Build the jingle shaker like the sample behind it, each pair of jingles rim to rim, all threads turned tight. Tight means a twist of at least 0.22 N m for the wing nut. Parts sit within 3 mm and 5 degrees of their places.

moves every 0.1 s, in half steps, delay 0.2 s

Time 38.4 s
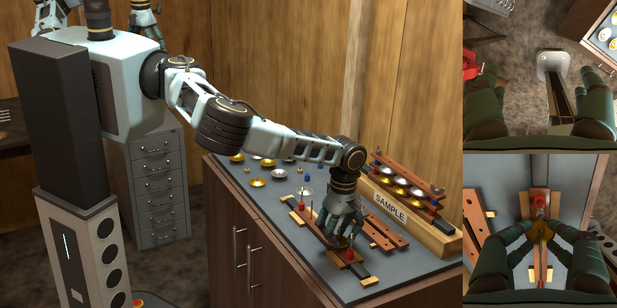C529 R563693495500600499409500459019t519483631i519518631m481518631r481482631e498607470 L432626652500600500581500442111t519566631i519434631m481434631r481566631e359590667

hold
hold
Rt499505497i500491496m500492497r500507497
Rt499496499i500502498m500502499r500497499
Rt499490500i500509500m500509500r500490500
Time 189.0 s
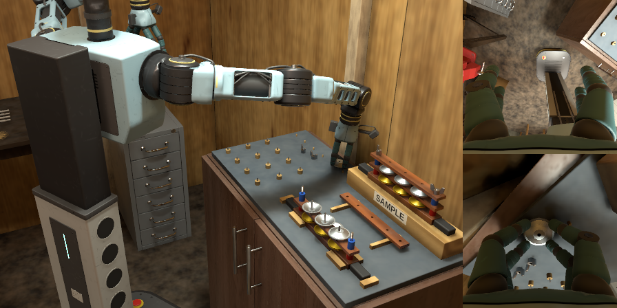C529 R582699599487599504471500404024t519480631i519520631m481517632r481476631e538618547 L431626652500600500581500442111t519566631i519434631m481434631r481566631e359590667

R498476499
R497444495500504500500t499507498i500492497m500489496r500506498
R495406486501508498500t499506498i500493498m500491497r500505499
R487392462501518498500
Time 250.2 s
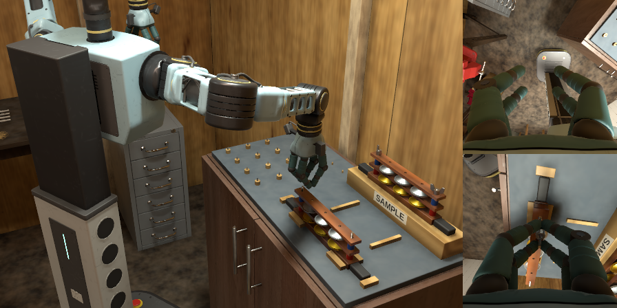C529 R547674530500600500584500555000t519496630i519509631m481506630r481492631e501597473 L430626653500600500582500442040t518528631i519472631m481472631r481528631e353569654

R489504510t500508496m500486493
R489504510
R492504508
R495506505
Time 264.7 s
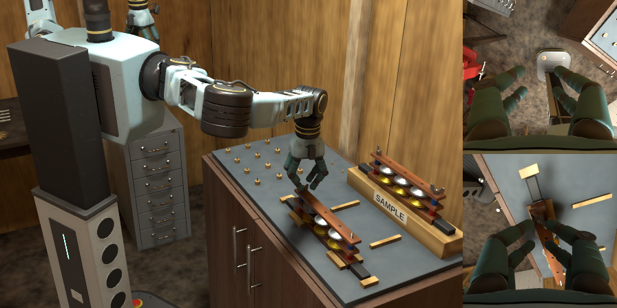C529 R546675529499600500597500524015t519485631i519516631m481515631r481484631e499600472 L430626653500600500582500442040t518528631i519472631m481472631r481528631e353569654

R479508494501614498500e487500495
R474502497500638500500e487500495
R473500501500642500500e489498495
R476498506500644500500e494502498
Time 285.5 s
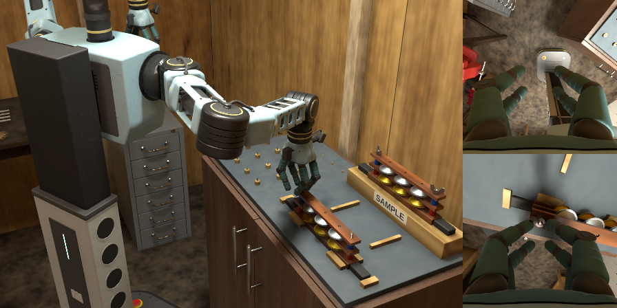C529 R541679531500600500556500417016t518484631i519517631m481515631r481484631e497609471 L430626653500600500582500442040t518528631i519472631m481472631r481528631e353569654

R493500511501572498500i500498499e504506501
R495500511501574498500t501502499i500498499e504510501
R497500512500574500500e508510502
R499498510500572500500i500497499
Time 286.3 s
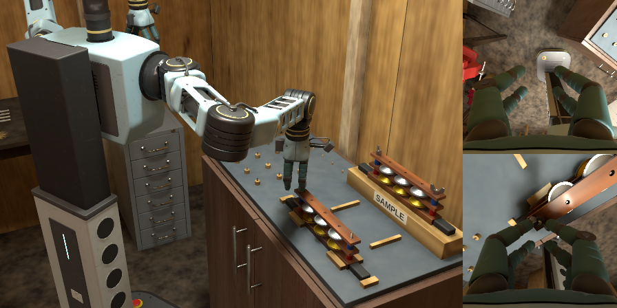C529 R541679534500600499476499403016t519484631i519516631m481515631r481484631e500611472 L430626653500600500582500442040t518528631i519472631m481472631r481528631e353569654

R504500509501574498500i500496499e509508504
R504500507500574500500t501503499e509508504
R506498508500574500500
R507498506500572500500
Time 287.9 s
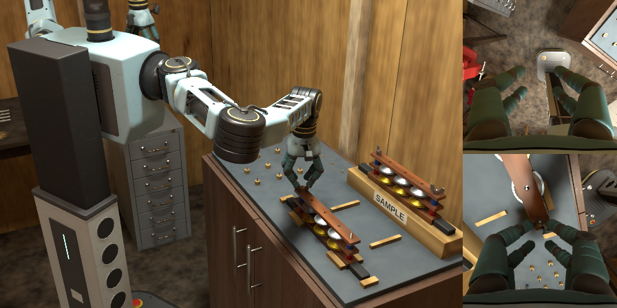C529 R545679538500600500400500494017t518484631i519517631m481515631r481484631e505613474 L430626653500600500582500442040t518528631i519472631m481472631r481528631e353569654

R496498499501486498500t502502499i500497498m500504500r500496500
R490498497501458498500t501501499e494502498
R487496495500434500500i500498498r500497500e489500493
R485490494500428500500t500500499e491496496
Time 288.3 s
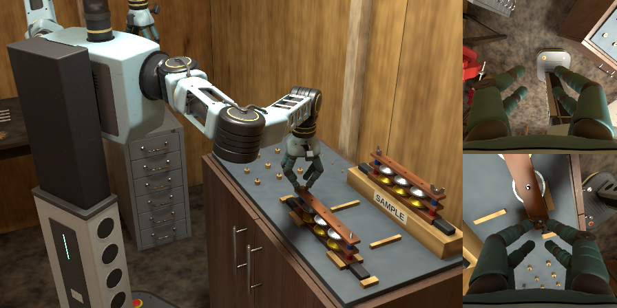C529 R545679538500600500401500487017t519484631i519517631m481517631r481483631e504613474 L430626653500600500582500442040t518528631i519472631m481472631r481528631e353569654

R487484495500436500500i500501500e491496496
R491474496500454500500t499498500i500504501e489498493
R496474507500472500500t499497501
R500482525500486500500i500503501
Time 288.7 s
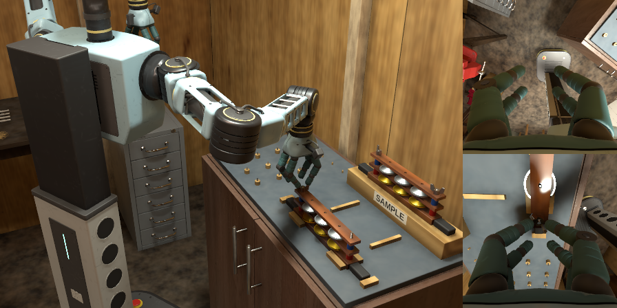C529 R543678537500600500412500452015t520484630i519515630m481519631r481481631e502613473 L430626653500600500582500442040t518528631i519472631m481472631r481528631e353569654

R506494555
R515506591
R520512615500480500500
R519512619500438500500
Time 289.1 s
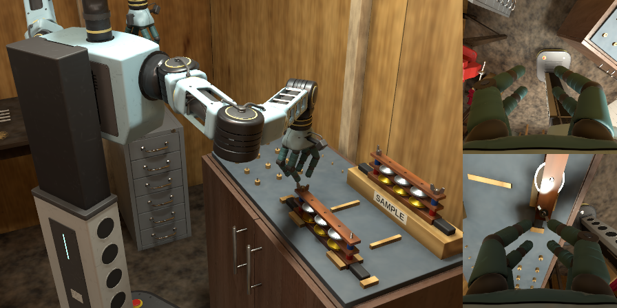C529 R543675543500600500419500441021t519481631i519518631m481519631r481481631e510612478 L430626653500600500582500442040t518528631i519472631m481472631r481528631e353569654

R516510614500398500500
R513510607501376498500
R512510602502368499500
R514510603502366499500
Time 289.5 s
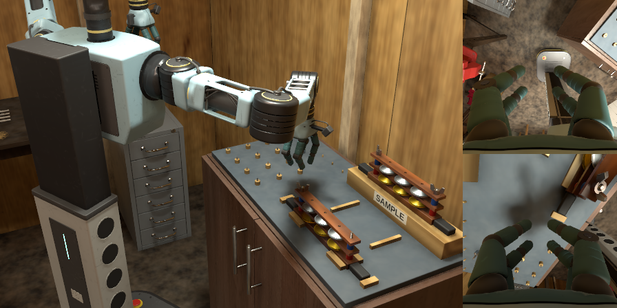C529 R547677562500600499441499419021t519481631i519518631m481519631r481481631e524610490 L430626653500600500582500442040t518528631i519472631m481472631r481528631e353569654

R514510603502366501500e548492600 Le504500501
R516510604501366498500
R516508604501366498500
R516510604502366499500
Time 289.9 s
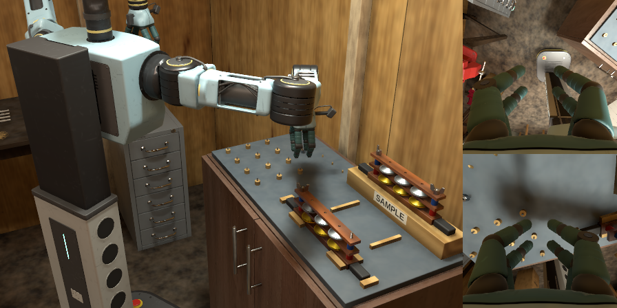C529 R550679580499600499519500402021t519481631i519519631m481519631r481481631e535610507 L430626653500600500582500442040t518528631i519472631m481472631r481528631e353569654

R514510603502366501500
R514510603502366501500e512498604
R517516602502374499500
R517526602502390499500
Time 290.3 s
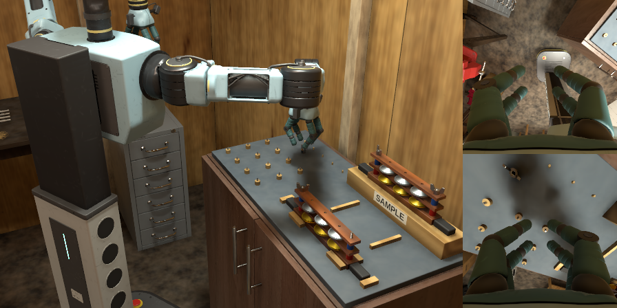C529 R554681601499600499590500456021t519481631i519519631m481519631r481481631e540609531 L430626653500600500582500442040t518528631i519472631m481472631r481528631e353569654

R515538587502416499500
R510544558502452499500
R505540530
R502524509
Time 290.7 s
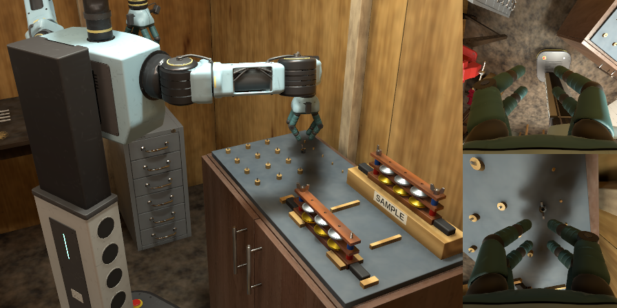C529 R556685617499600499599501513021t519481631i519519631m481519631r481481631e539610545 L430626653500600500582500442040t518528631i519472631m481472631r481528631e353569654

R500510500501498498500
hold
hold
hold
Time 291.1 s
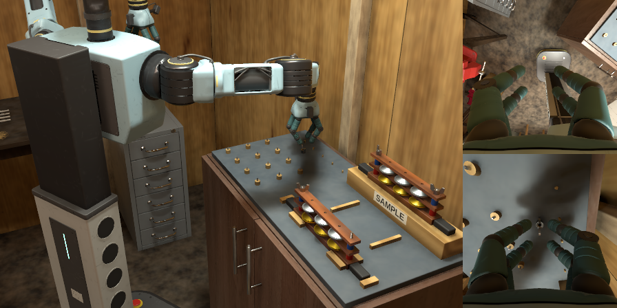C529 R557691621500600500598500522021t519481631i519519631m481519631r481481631e538613550 L430626653500600500582500442040t518528631i519472631m481472631r481528631e353569654

R498518499
R498536499500502500500
R499546498
R499542498
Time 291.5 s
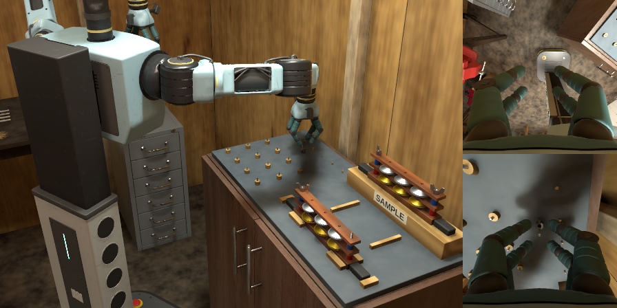C529 R557693621500600500598500522021t519481631i519519631m481519631r481481631e538613550 L430626653500600500582500442040t518528631i519472631m481472631r481528631e353569654

R499528498
hold
hold
hold
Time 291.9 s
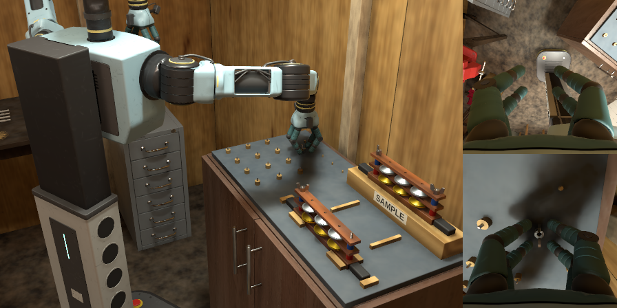C529 R557700621500600499598500521021t519481631i519519631m481519631r481481631e537617552 L430626653500600500582500442040t518528631i519472631m481472631r481528631e353569654

Rt500505500i500496500m500496500r500505500
hold
Rt500505500i500496500m500496500
Rt500505500i500496500m500496500r500505500
Rt500505500i500496500m500496500r500505500
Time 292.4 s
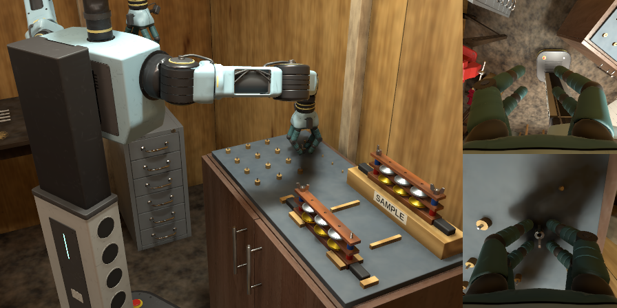C529 R557700621500600500598500521016t519484631i519516631m481517631r481484631e537617552 L430626653500600500582500442040t518528631i519472631m481472631r481528631e353569654

Rt500505500i500496500m500496500r500505500
Rt500505500i500496500m500496500r500505500
Rt500505500i500496500m500496500r500505500
Rt500504500i500496500m500496500r500505500
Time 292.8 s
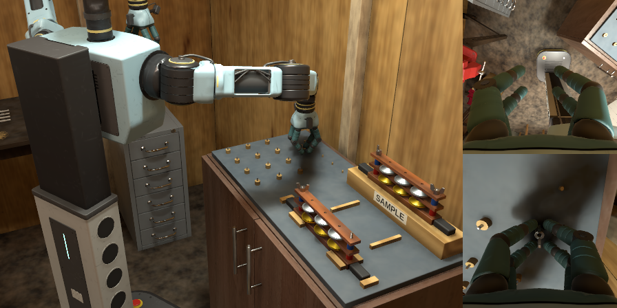C529 R557700621500600500598500521006t519490631i519512631m481513631r481489631e537617552 L430626653500600500582500442040t518528631i519472631m481472631r481528631e353569654

Rt499500500i500501500m500496500r500504500
Rt500503498i500496498m500497498r500504498
Rt500507496i500490495m500491495r500509495
R498496499t500508496i500487495m500489495r500511494
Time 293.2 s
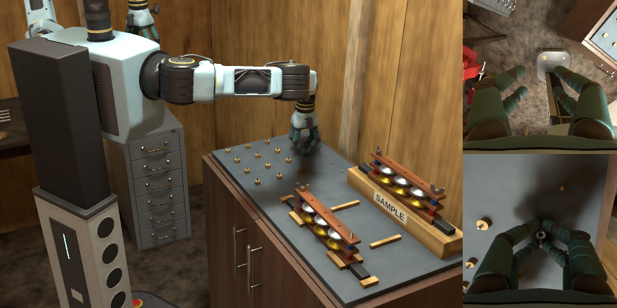C529 R557700621500600500598500521001t519493632i519510631m481510631r481493632e537617552 L430626653500600500582500442040t518528631i519472631m481472631r481528631e353569654

R498480499t500507497i500488495
R499458498
R499426489i500490496
R500400475500502500500
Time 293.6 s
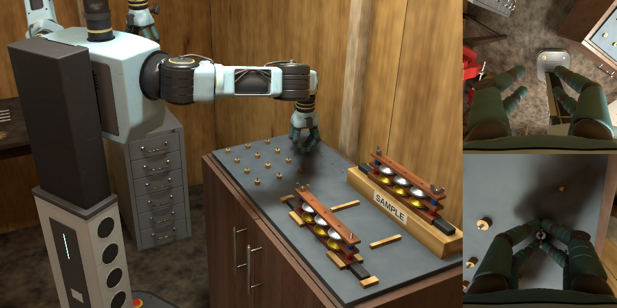C529 R557698621500600500598500521000t519494630i519509630m481509630r481494631e538616551 L430626653500600500582500442040t518528631i519472631m481472631r481528631e353569654

R501398440500506500500i500489495m500489495
R505412402500510500500t500508497i500487494m500488494r500512494
R508442368500514500500t500509496i500485493m500486493r500514493
R510468350499514502500
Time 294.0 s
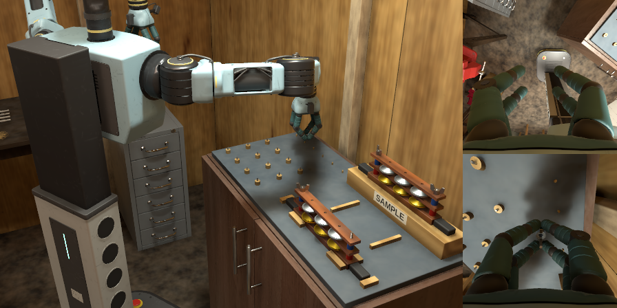C529 R557682615501600500598499519000t519495630i519509631m481509630r481494631e540609538 L430626653500600500582500442040t518528631i519472631m481472631r481528631e353569654

R511486341498516501500m500486493
R509492341498516501500
R509494341498516501500
R507492340498514501500
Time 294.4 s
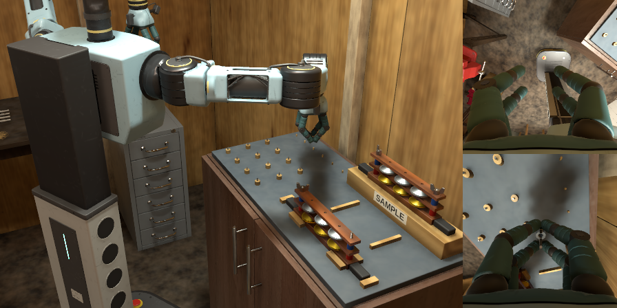C529 R559676589501600501599499510000t519495630i519509631m481508630r481494631e537609512 L430626653500600500582500442040t518528631i519472631m481472631r481528631e353569654

R507492340498514501500
R509492341498516501500e419516392
R509492341498516501500e414520403
R509494341498516501500e407522412
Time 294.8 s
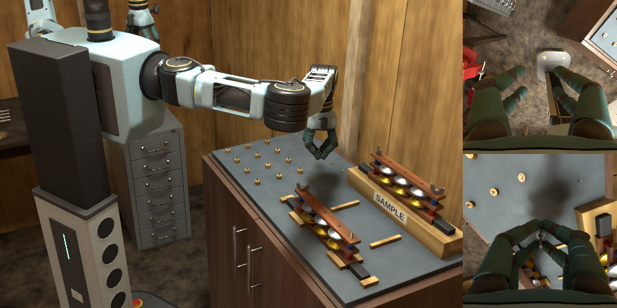C529 R561675565501600501600499503000t519495630i519509631m481508630r481494631e528610495 L430626653500600500582500443040t518528631i519472631m481472631r481528631e353569654

R507494340498514499500e408518426
R507492340498514499500
R507492340498516501500
R509490341498516501500e427504462
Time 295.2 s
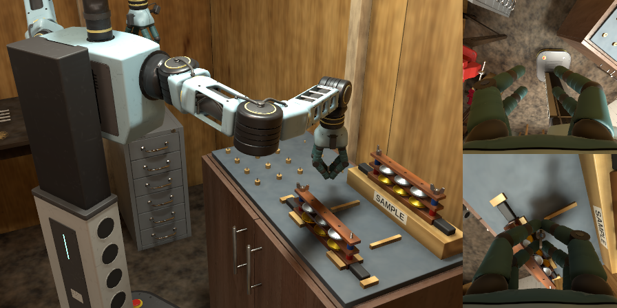C529 R563674537501600501600500493000t519495630i519509631m481508630r481494631e512613479 L430626653500600500582500443040t518528631i519472631m481472631r481528631e353569654

R509492341498516499500e433504470
R509492341498514499500e442502477
R506492342498512499500e455500484
R506494351498508499500e464500488
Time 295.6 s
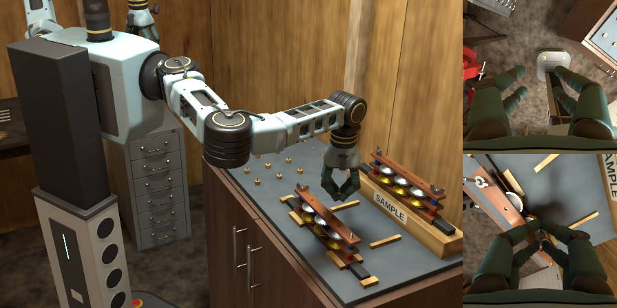C529 R565672505500600501598500483000t519495630i519509631m481508630r481494631e495614470 L430626653500600500582500443040t518528631i519472631m481472631r481528631e353569654

R503506385498506499500
R501516426
R499514463
hold
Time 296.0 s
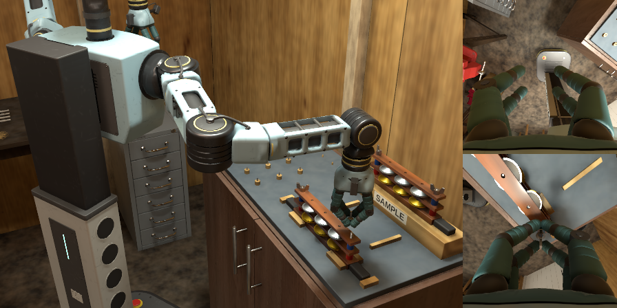C529 R566672484500600502598500478000t519495630i519509631m481508630r481494631e491615469 L430626653500600500582500442040t518528631i519472631m481472631r481528631e353569654

hold
R498500499498500499500
hold
hold
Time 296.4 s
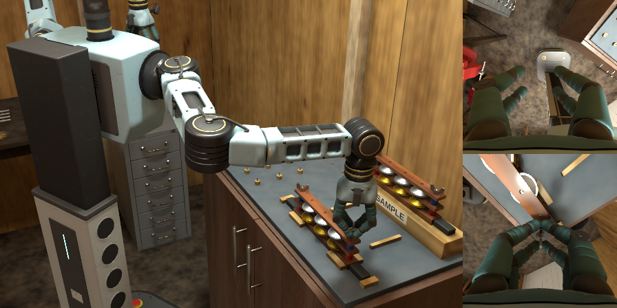C529 R566674479500600501597500478000t519495630i519509631m481508630r481494631e490615468 L430626653500600500582500442040t518528631i519472631m481472631r481528631e353569654

R499498504
R498500508
R499500510
R499502512
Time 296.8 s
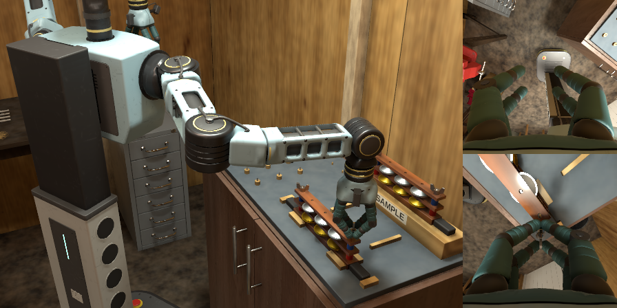C529 R566674479500600500597500478000t519495630i519509631m481508630r481494631e490615468 L430626653500600500582500442040t518528631i519472631m481472631r481528631e353569654

R501502513
R501502513
R499502512
R499502512
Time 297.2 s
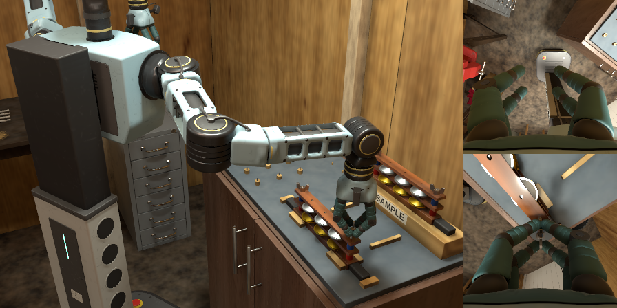C529 R567675481500600500597500478000t519495630i519509631m481508630r481494631e491615469 L430626653500600500582500442040t518528631i519472631m481472631r481528631e353569654

R499502512
R499504510
R498506508
R497510503
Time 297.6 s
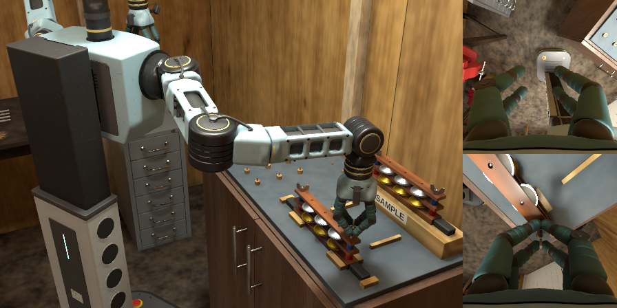C529 R567676483500600500597500478000t519495630i519509631m481508630r481494631e492615469 L430626653500600500582500442040t518528631i519472631m481472631r481528631e353569654

R498510501
R498510499i500484492r500515492
R498510499
R498510499
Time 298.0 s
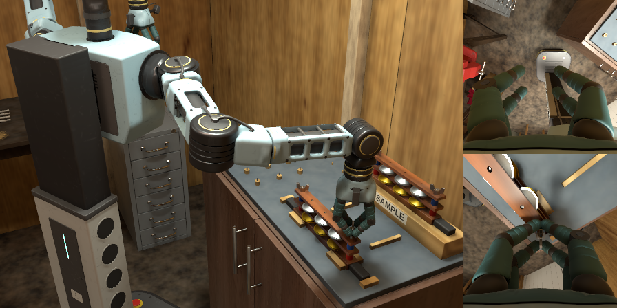C529 R567677484500600500597500478000t519495630i519509631m481508630r481494631e492615469 L430626653500600500582500442040t518528631i519472631m481472631r481528631e353569654

R498510499
R498508499
hold
R498498499
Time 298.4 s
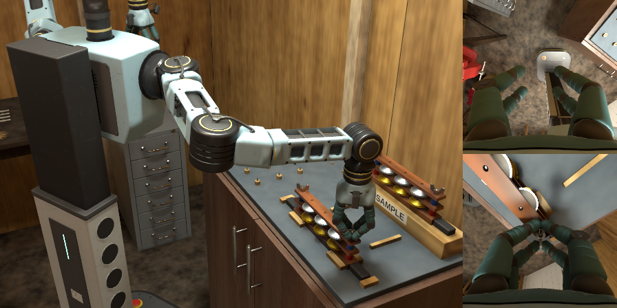C529 R567680484500600500597500478000t519495630i519508630m481508630r481494630e493615469 L430626653500600500582500442040t518528631i519472631m481472631r481528631e353569654

hold
hold
hold
hold
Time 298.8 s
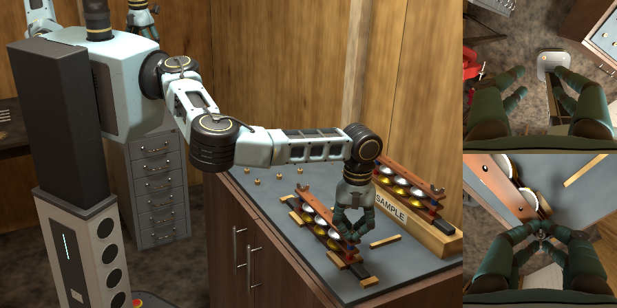C529 R567680484500600500597500478000t519495630i519508630m481508630r481494630e492615469 L430626653500600500582500442040t518528631i519472631m481472631r481528631e353569654

hold
R498500499500548500500
R498500501500596500500e502504501
R498500501500630500500
R500500500500638500500e498514501
R500500500501642498500
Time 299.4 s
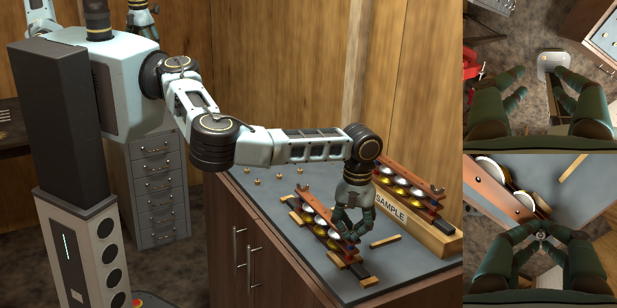C529 R567680484500600500584500445000t519495630i519508630m481508630r481494630e493615469 L430626653500600500582500443040t518528631i519472631m481472631r481528631e353569654

R500500500501642498500e498514501
R498500499500642500500
R500500500500642500500e501512502
R500500500500640500500
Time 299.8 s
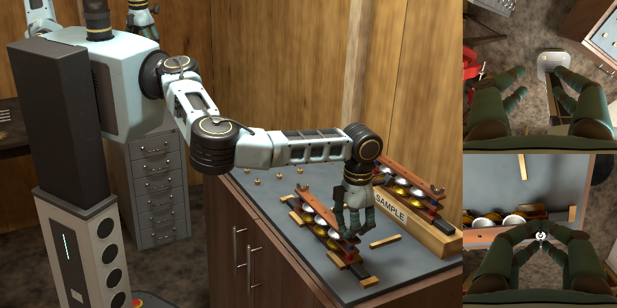C529 R567680484500600500523500403000t519495630i519508630m481508630r481494630e493617469 L430626653500600500582500442040t518528631i519472631m481472631r481528631e353569654

R500500500501640498500e498514501
R499500498501642498500
R499500498500642500500e499514502
R499500498500642500500
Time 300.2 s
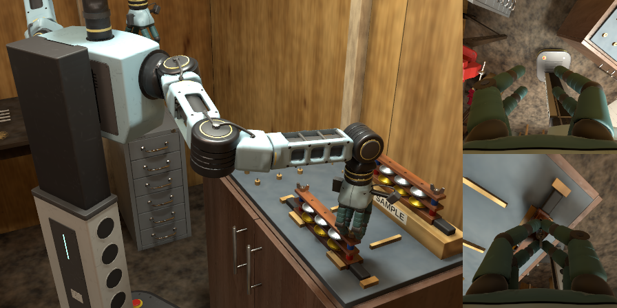C529 R568680484500600500441500420000t519495630i519508630m481509630r481494630e493618470 L430626653500600500582500442040t518528631i519472631m481472631r481528631e353568654

R499500498500642500500e501514502
R499500498500642500500t499509496i501485493m501486493r501514493
R499500498502642501500e499518504
R499500498500640500500
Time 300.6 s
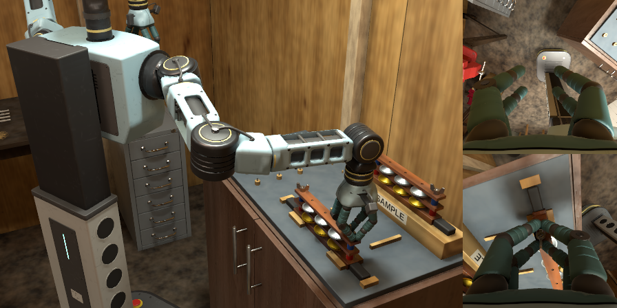C529 R568680484500600500400500494000t519495630i519508630m481509630r481494630e492620470 L430626653500600500582500443040t518528631i519472631m481472631r481528631e353569654

R496500499500640500500e499518504
R496500499500642500500
R496500499501642498500e497520503
R496500499501642498500e497524505
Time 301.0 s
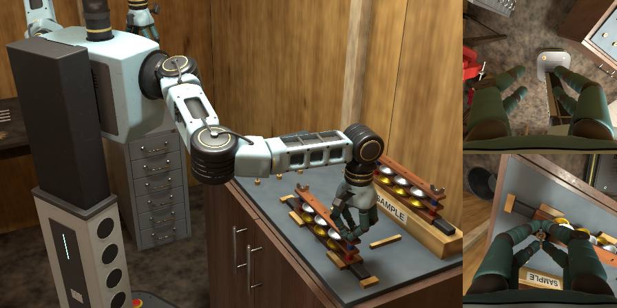C529 R568680484500600500431500572000t519495631i519508630m481509630r481495630e492623470 L430626653500600500582500442040t518528631i519472631m481472631r481528631e353569654

R496500499500642500500
R498500499502642501500e500520506
R498500499502634501500
R498500499501592498500e498520506
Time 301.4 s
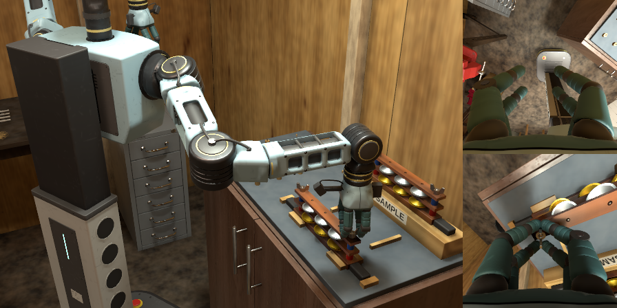C529 R567680484500600500512500599000t519495631i519508630m481509630r481495630e492626471 L430626653500600500582500442040t518528631i519472631m481472631r481528631e353569654

R498500499500546500500
hold
hold
hold
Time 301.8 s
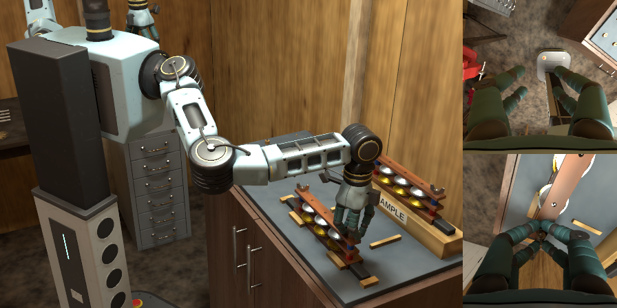C529 R567680484500600500567500574000t519495631i519508630m481509630r481495630e492629472 L430626653500600500582500442040t518528631i519472631m481472631r481528631e353569654

Rt499507497i501489495m501489495r501510495
Rt500502499i500496498m500496498r500503498
Rt500499500i500501500m500501500r500499500
Rt500497500i500503500m500503500r500497500
Rt500495500i500505500m500505500r500495500
Rt500491500i500508500m500508500r500491500
Ri500506500m500506500r500493500
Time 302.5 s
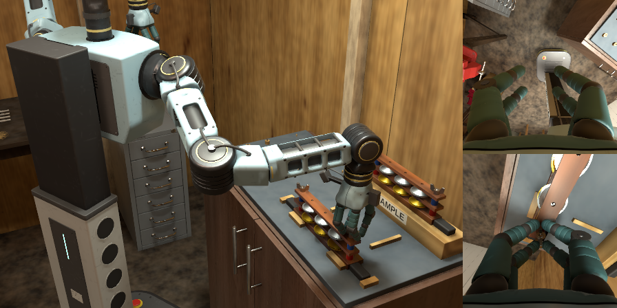C529 R567680484500600500568500574002t519492631i519510631m481511630r481492630e492629472 L430626653500600500582500442040t518528631i519472631m481472631r481528631e353569654

Rt500496500i500502500m500501500
R496496501
R498482501
R498468499
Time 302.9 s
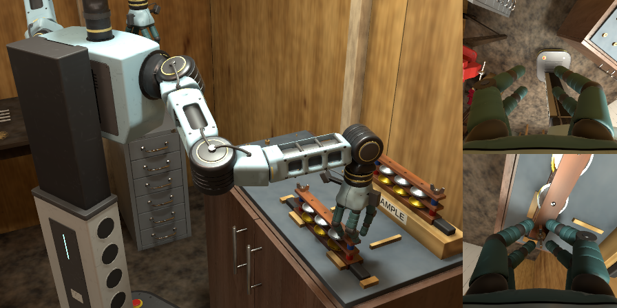C529 R567680484500600500568500574015t519484631i519516631m481516630r481485630e492629472 L430626653500600500582500442040t518528631i519472631m481472631r481528631e353569654

R498462499
R498470499500492500500m500500501r500500501e502478494
R505480503498454499500e508468494
R513490507498408499500e516466496
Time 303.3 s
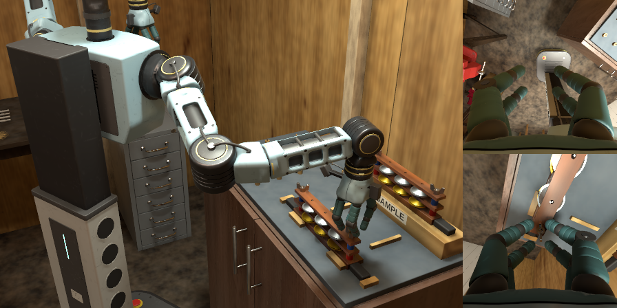C529 R567675484500600500568500574015t519485631i519515631m481515630r481485630e492628472 L430626653500600500582500442040t518528631i519472631m481472631r481528631e353569654

R516496510500376500500e519472499
R515498512500364500500e518478501
R511498513500362500500e514484502
R505498512500360500500e508490502
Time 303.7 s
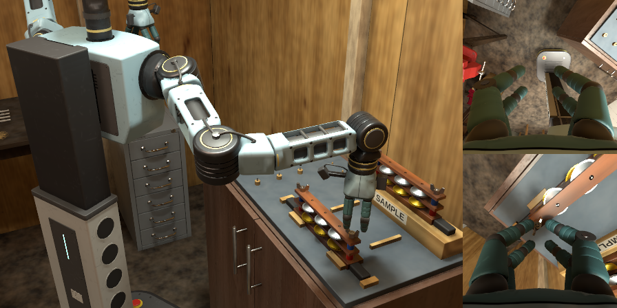C529 R570674485500600500518500598015t519485631i519515631m481515631r481485631e494623471 L430626653500600500582500442040t518528631i519472631m481472631r481528631e353569654

R496498514500360500500e502488499
R491498512500360500500e497490497
R485498511500360500500e489492495
R480498507500362500500e485494494
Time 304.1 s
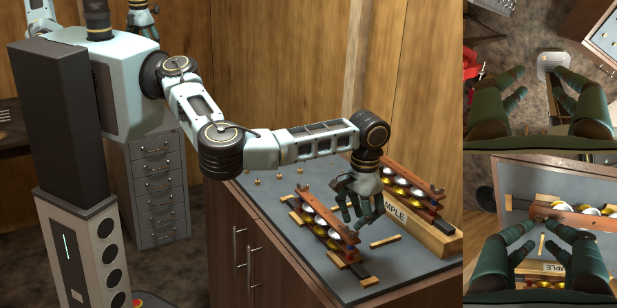C529 R571674487500600500437500578015t519485631i519515631m481515631r481485631e496620471 L430626653500600500582500442040t518528631i519472631m481472631r481528631e353568654

R476504506500362500500e482488491
R475508502500364500500e480490491
R476514496500362500500e479496492
R479518492500374500500e481494493
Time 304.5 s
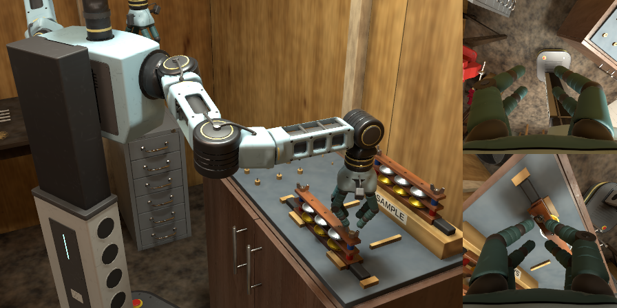C529 R568674489500600500400500504015t519485631i519515631m481515631r481485631e494619470 L430626653500600500582500442040t518528631i519472631m481472631r481528631e353568654

R490518497500456500500e492500498
R503514503500548500500e507510504
R515508506500612500500e516514508
R520502503501634498500e518514509
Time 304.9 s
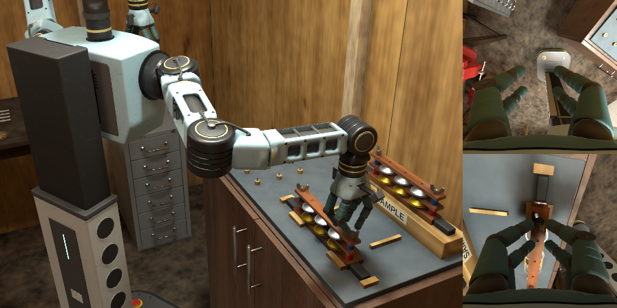C529 R565677488500600500412500452015t519485631i519515631m481515631r481485631e491618469 L430626653500600500582500442040t518528631i519472631m481472631r481528631e353569654

R521500499501636498500e519506507
R520498495501636498500e517506506
R517498490500636500500e514512508
R514496487500622500500
